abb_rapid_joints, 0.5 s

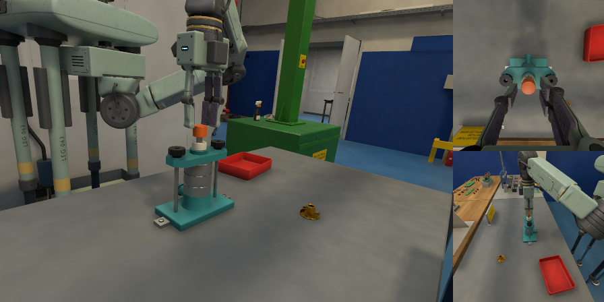R joints -36 113 65 101 61 108 120, 626 -151 202, 0 0 -100, 25 97 0, 42. Torso joints 605. Base. Camera 899 -559 273, -44 86 -27, 88 47 7
MoveAbsJ [-36.2,113.4,64.7,100.9,61.0,108.1,119.9], vmax, fine, tool0;
g_MoveTo 41.8;
Set_torso [604.8];
Set_base [0.0,0.0,0.0];

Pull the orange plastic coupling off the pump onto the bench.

MoveAbsJ [-36.7,112.0,65.6,102.8,62.0,106.8,119.4], vmax, fine, tool0;
Set_base [-0.1,0.0,0.0];
